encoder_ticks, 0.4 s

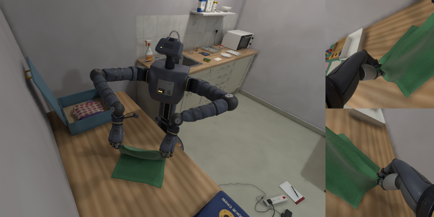R joints 104 36 -110 95 76 -53 49, 608 -122 938, -8 -1 -100, 95 29 -7, 0, tips 14 44 124, 22 53 126, 2 50 125, -13 47 121, -27 49 110. L joints 108 38 -114 104 70 -58 68, 577 132 938, -7 -1 -100, -99 12 7, 0, tips 15 -42 126, 22 -55 127, 4 -48 126, -13 -47 122, -28 -49 110. Torso joints 639. Base. Camera 1109 212 1690, -77 -17 -62, -28 96 9
3235,2460,797,3130,2918,1440,2608,0,14,44,124,22,53,126,2,50,125,-13,47,121,-27,49,110,3282,2484,752,3235,2850,1391,2817,0,15,-42,126,22,-55,127,4,-48,126,-13,-47,122,-28,-49,110,639,0,0,2048

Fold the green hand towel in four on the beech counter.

3195,2434,792,3076,2879,1482,2606,0,21,85,98,18,25,112,5,39,118,-13,48,121,-27,50,110,3249,2466,732,3188,2806,1437,2820,0,21,-90,97,18,-24,111,5,-36,118,-13,-48,122,-28,-49,110,640,0,0,2048
